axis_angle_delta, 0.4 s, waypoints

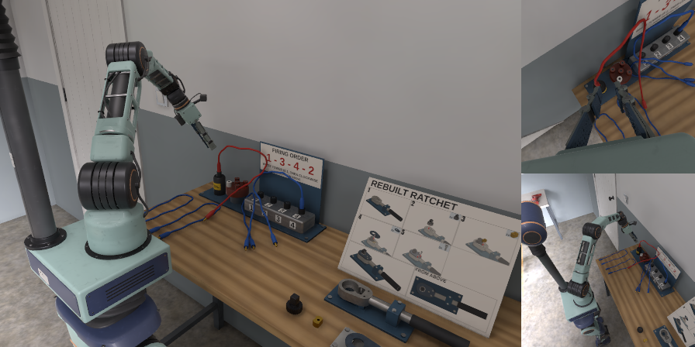R 616 322 254, 45 -24 -86, -36 -93 8, 29. Base. Camera -338 -742 737, 70 59 -40, 65 -76 1

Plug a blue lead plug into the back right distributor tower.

position: -3.9 -12.6 -2.0; rotation: -0.12 0.61 0.78 28.2; gripper: 3.5
base: 0.0 0.0 0.0
